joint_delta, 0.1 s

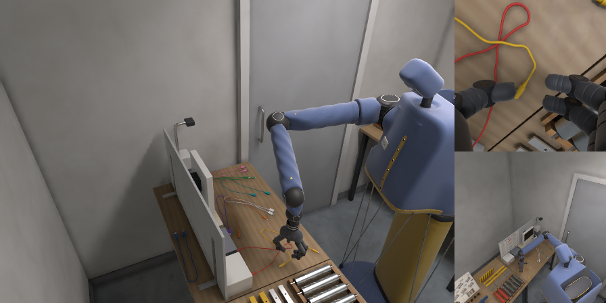R joints 87 3 -110 98 -69 -7 34, 631 178 64, 2 3 -100, -87 50 0, 33, tips 0 -29 159, 15 27 160, -15 27 160. Torso joints 802. Base. Camera 956 1218 1389, -3 -83 -56, -100 6 -3

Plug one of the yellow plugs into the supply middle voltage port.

R487497519489476483649500t500500501i500500500m500500500 T501 B500500500
